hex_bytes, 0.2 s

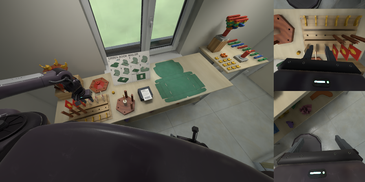R 294 681 48, 7 94 33, 97 0 -22, 110. L -366 634 296, 0 100 0, -98 0 -21, 42. Base. Camera 821, 0 85 52, 100 0 0

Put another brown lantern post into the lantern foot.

800800800800800800000877A678228068027669E5800800800
